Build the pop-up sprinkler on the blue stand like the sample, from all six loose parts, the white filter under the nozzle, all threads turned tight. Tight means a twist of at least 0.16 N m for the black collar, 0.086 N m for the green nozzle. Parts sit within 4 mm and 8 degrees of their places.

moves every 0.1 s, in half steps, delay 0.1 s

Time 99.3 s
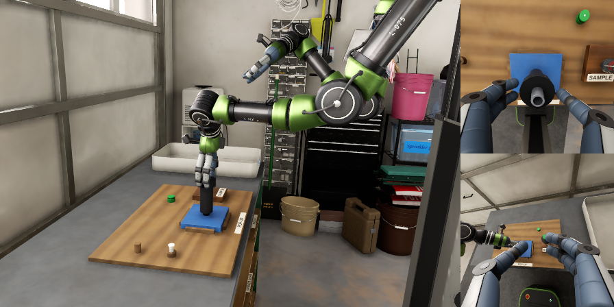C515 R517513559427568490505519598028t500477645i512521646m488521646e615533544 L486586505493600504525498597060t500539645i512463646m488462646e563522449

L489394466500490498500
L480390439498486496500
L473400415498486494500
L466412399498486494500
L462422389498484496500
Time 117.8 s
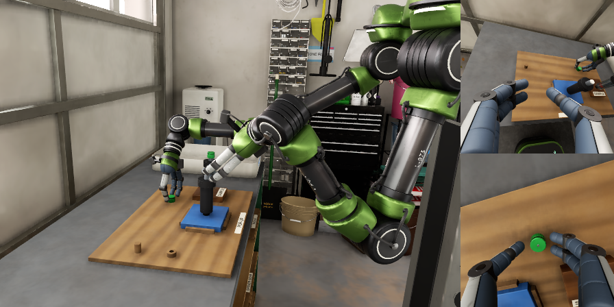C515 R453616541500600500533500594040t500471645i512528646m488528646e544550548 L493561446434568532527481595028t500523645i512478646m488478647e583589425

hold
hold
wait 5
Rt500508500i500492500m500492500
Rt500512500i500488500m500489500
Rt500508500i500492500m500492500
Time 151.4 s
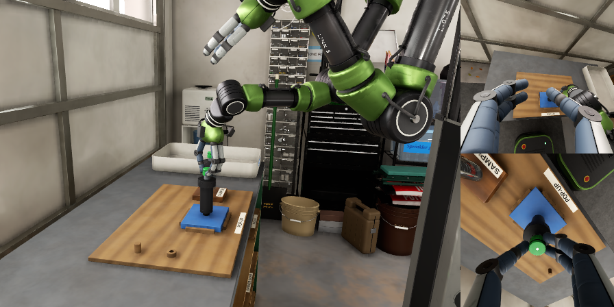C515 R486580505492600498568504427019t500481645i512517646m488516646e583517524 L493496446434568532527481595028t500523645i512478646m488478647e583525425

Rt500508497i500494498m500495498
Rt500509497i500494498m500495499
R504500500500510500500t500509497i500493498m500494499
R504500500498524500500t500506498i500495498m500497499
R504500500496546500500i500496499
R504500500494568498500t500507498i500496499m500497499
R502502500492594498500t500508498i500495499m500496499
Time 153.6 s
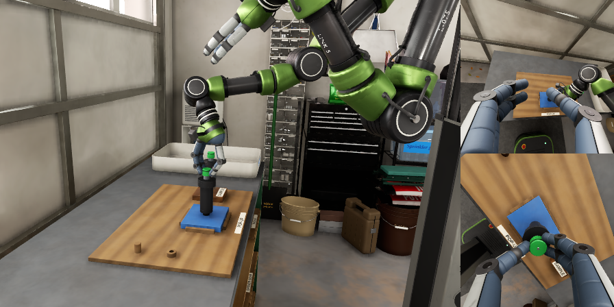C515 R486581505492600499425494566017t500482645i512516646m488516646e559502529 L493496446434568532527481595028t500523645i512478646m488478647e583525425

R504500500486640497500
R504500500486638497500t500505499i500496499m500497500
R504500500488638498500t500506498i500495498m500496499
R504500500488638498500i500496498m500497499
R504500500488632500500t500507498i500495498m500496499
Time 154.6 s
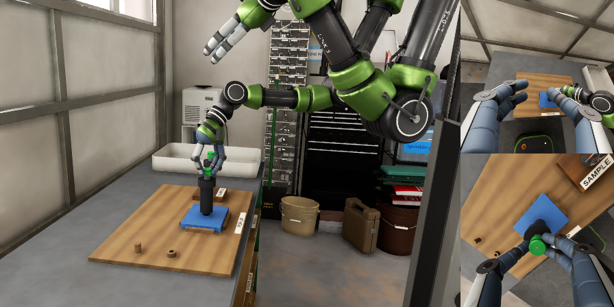C515 R486581505493600498580507559017t500482645i512516646m488516646e589521533 L493496446434568532527481595028t500523645i512478646m488478647e583525425

Rt500506498i500495499
Ri500496499m500497499
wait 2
Rt500503499i500498499m500498499
R502500500500498500500t500499500i500499500m500499500
R502500500502494500500t500498500i500501500m500501500
R502502500502488500500t500497500i500503500m500503500
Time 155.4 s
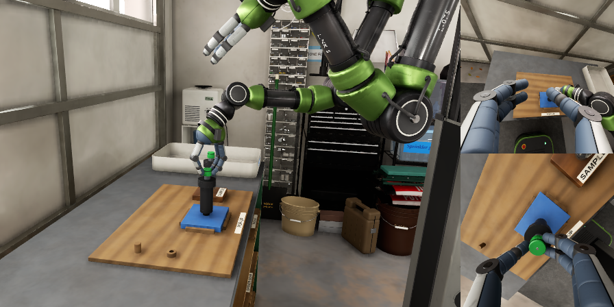C515 R486580505492600498584508554019t500481645i512517646m488516646e590521533 L493496446434568532527481595028t500523645i512478646m488478647e583525425

R502502502504466502500t500497500i500504500m500504500
R502502502504440502500t500497500i500504500m500504500
R502500502506408502500i500504500m500503500
R502500500508384502500t500498500m500503501
R500500500510368502500
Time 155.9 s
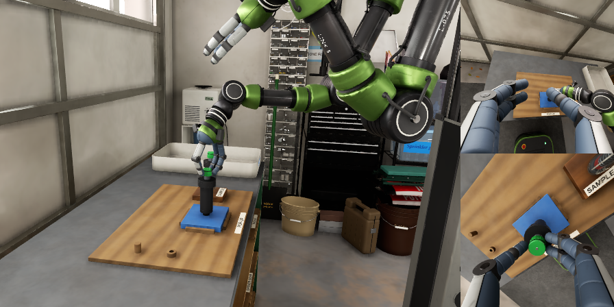C515 R486581505492600499564506577028t500477646i512521647m488521646e587520534 L493496446434568532527481595028t500523645i512478646m488478647e583525425

R500500500510362502500i500501500
R500500500510360502500m500501500
R502500500508360502500
R502498500508358502500m500501500
R504498498510358500500
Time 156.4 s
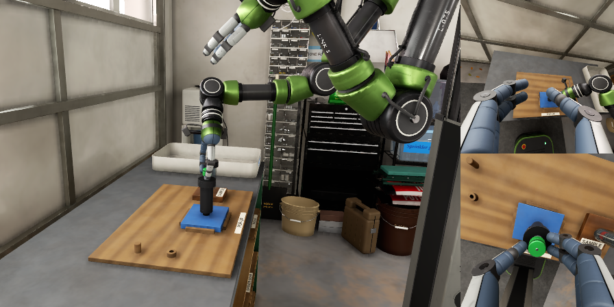C515 R486581505492600499472498596031t500475646i512523647m488523647e571512533 L493496446434568532527481595028t500523645i512478646m488478647e583525425

R504498498510360500500
R504498500510360500500
R504498500510360500500
R504498500512360502500
R504498500512360502500
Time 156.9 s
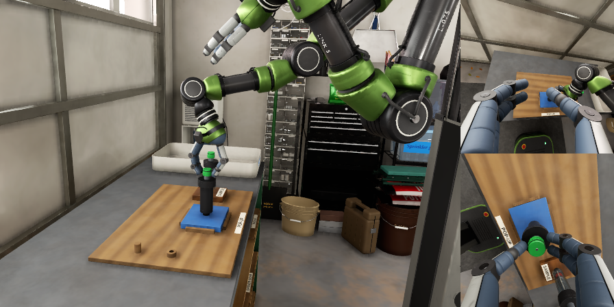C515 R486581505491600498404492526031t500475646i512523647m488523647e555497526 L493496446434568532527481595028t500523645i512478646m488478647e583525425

R504498500512360502500
R506500500512360500500
R504500500512360502500
R504502502514360503500
R504500504514360503500
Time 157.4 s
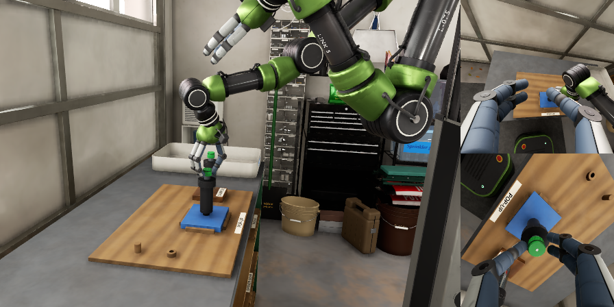C515 R486581505492600497427492432031t500475646i512523647m488523647e556497519 L493496446434568532527481595028t500523645i512478646m488478647e583525425

R504500504514358503500
R504500502514360503500
R504500504512366504500
R504500504512376504500
R504500504510396504500
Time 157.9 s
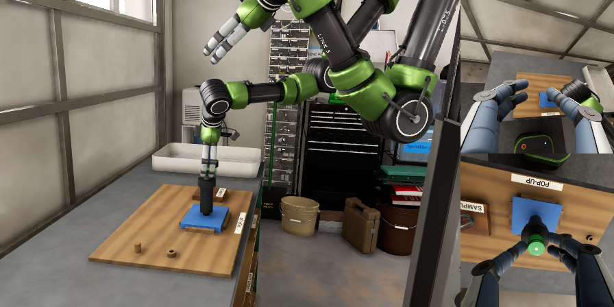C515 R486581505493600497519499402031t500475646i512523647m488523647e573511520 L493496446434568532527481595028t500523645i512478646m488478647e583525425

R504500502508418504500
R502500502504450502500
hold
hold
R502502502500498500500
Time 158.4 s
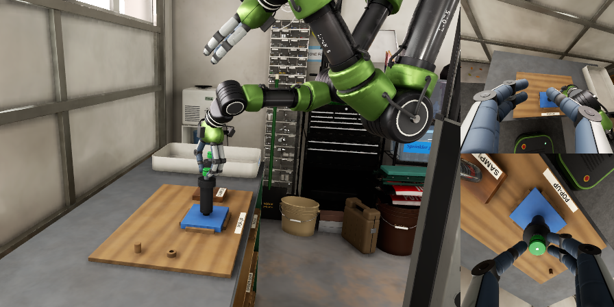C515 R486580505492600498567504426031t500475646i512523647m488523647e582517524 L493496446434568532527481595028t500523645i512478646m488478647e583525425

hold
hold
Rt500505500i500495500m500495500
hold
Rt500505500i500495500m500495500
Rt500505500i500495500m500495500
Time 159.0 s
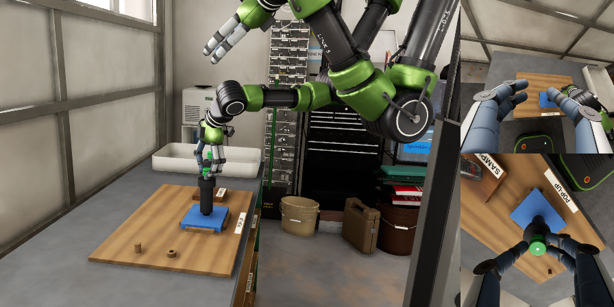C515 R486580505492600498568504427025t500479646i512520647m488520647e583517524 L493496446434568532527481595028t500523645i512478646m488478647e583525425

Rt500502500i500499500m500499500
Rt500507497i500496498m500496498
Rt500512495i500492497m500492497
Rt500514494i500489496m500490496
R504500500500506500500
R504500498498518500500t500514495i500489497m500490497
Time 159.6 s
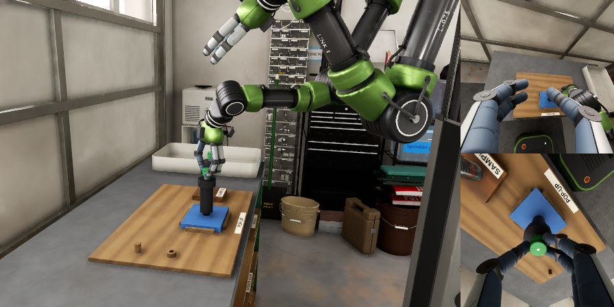C515 R486581505492600498568504427017t500482645i512517646m488516646e582517524 L493496446434568532527481595028t500523645i512478646m488478647e583525425

R504500498496536500500
R504500500496556500500m500491497
R504500500494580500500
R502500498492606498500
R502500498490624498500
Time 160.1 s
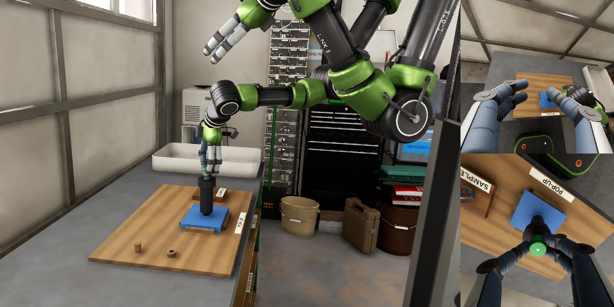C515 R486581505492600498538501407017t500482645i512516646m488515646e578514522 L493496446434568532527481595028t500523645i512478646m488478647e583525425

R502500498490636498500
R502500500490640496500
R504500500490640496500
R502500500488640496500
R502500500488640496500
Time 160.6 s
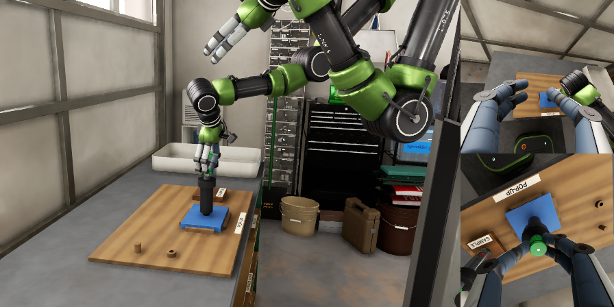C515 R486581505491600498445493416016t500482645i512516646m488515646e562502518 L493496446434568532527481595028t500523645i512478646m488478647e583525425

R502500500488640496500
R502500500488640496500
R502500500488640496500
R502500500486640495500
R502500500486640497500
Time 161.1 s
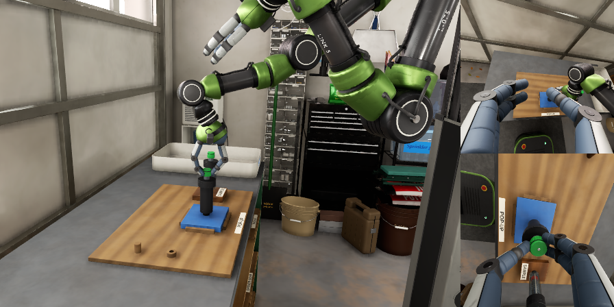C515 R486581505492600499400492501016t500482645i512516647m488516646e552494523 L493496446434568532527481595028t500523645i512478646m488478647e583525425

R502500500486640497500
R502500500486640497500
R502500500486640497500
R504500502486640497500
R504500500486638497500
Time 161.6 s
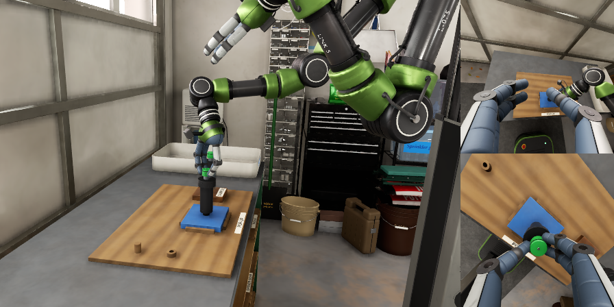C515 R486581505492600499448496586016t500483645i512516647m488516646e564506531 L493496446434568532527481595028t500523645i512478646m488478647e583525425

R504500500486638497500
R504500500486638497500
R504500500488636498500
R504500500488630498500t500512495i500493496m500487495
R506500500490614500500
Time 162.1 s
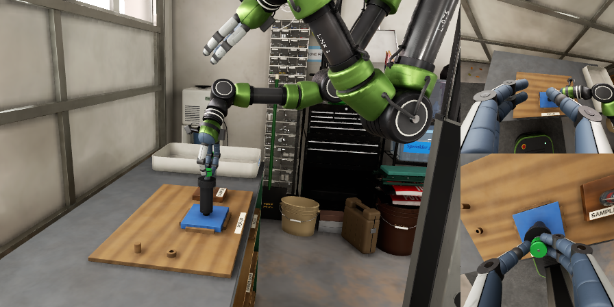C515 R485581505493600499543504590015t500483645i512512646m488519647e581518534 L492496446435568532527481595028t500523645i512478646m488478647e583525425

R508500498492594500500t500513495i500496498m500483494
R508498496494566502500i500499500m500482494
R508500494496538502500
hold
hold
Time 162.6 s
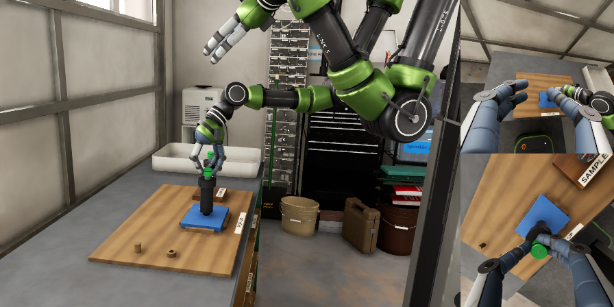C515 R485581506491600497583509555013t500484644i512508644m488520647e589521533 L493496447434568532527481595028t500523645i512478646m488478647e583525425

Ri500501500m500480493
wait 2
Rt500509497m500485495
Rt500503499m500495499
Rt500499500m500501500
Rt500498500i500502500m500502500
Rt500497500i500504500m500503500
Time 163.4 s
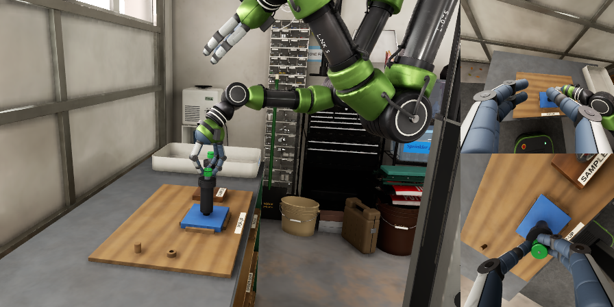C515 R485581506491600497584509554015t500484645i512509644m488522647e590521533 L493496447434568532527481595028t500523645i512478646m488478647e583525425

Rt500496500i500505500m500503500
Rt500495500i500513501m500503499
Rt500495501i500514502m500500499
Ri500514502m500499500
Ri500506501m500498500
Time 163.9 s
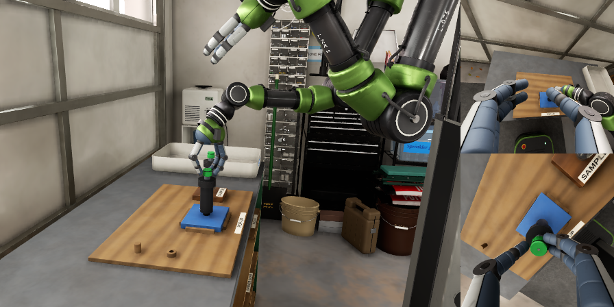C515 R485580505491600497584509553028t500478645i512520645m488525647e590521533 L493496446434568532527481595028t500523645i512478646m488478647e583525425

R502498502t500499500i500500501
R502480504t500499500i500497500
R504458506500498500500
R515444521502488508500
R529442539501478518500
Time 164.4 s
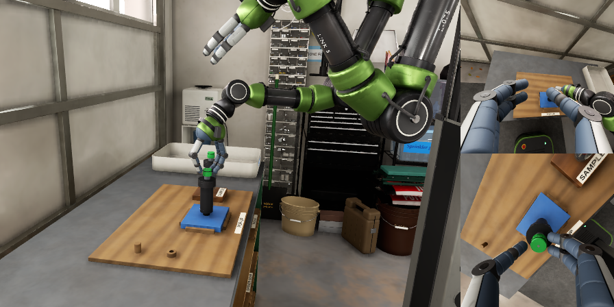C515 R486578505492600497584508554031t500476645i512524647m488524647e590521533 L492496446434568532527481595028t500523645i512478646m488478647e583525425

R540450557501472526500
R546458568503468528500
R547466574505468530500
R547470574505468530500
R547472574507468530500
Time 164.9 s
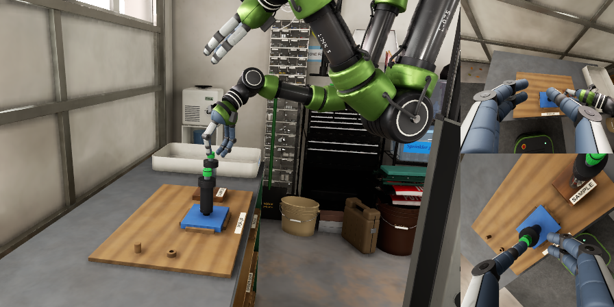C515 R492567516476597496570520569031t500476645i512524647m488524647e604525538 L493496446434568532527481595028t500523645i512478646m488478647e583525425

R547474574509468530500
R547476576511468530500
R549476576511470530500
R549478576511470530500
R549478576513470530500
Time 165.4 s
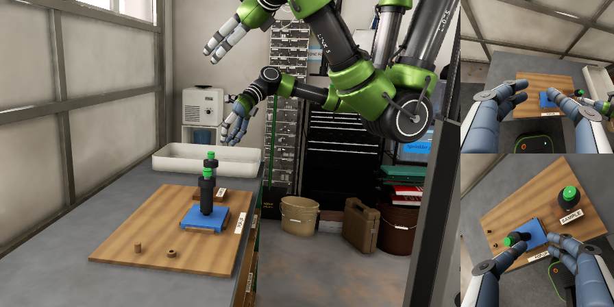C515 R502561531456590494547529584031t500476645i512524647m488524647e620527540 L493496446434568532527481595028t500523645i512478646m488478647e583525425

R547480576515472531500
R547480576517472531500
R547482576517474531500
R547484574519474531500
R544488568517478529500
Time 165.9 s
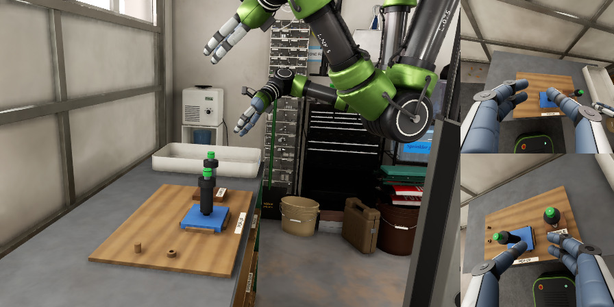C515 R511556547439579491522527594031t500476645i512524647m488524647e629527537 L493496446434568532527481595028t500523645i512478646m488478647e583525425

R538492557515482525500
R527496541511488516500
R519498529508492510500
hold
R506502506502498502500
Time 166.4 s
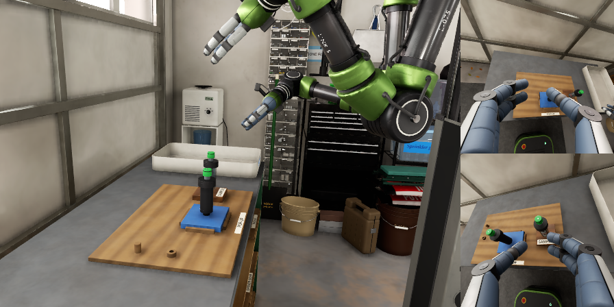C515 R518554558428569490506520598031t500476645i512524647m488524647e631527534 L493496446434568532527481595028t500523645i512478646m488478647e583525425

hold
hold
hold
hold
hold
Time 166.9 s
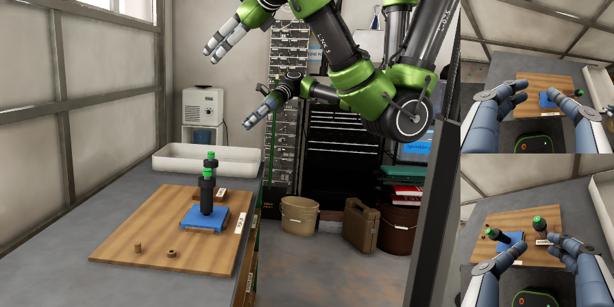C515 R518554559427568490505519598031t500476645i512524647m488524647e631527534 L493496446434568532527481595028t500523645i512478646m488478647e583525425

hold
hold
hold
hold
hold
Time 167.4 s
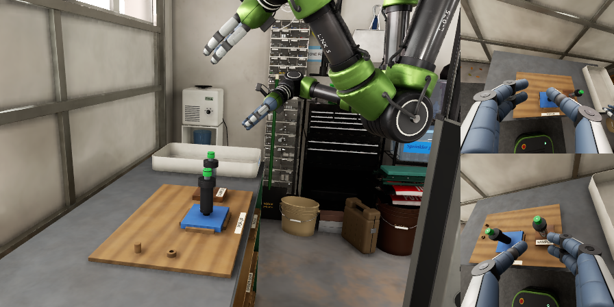C515 R518554559427568490505519598031t500476645i512524647m488524647e631527534 L493496446434568532527481595028t500523645i512478646m488478647e583525425

done
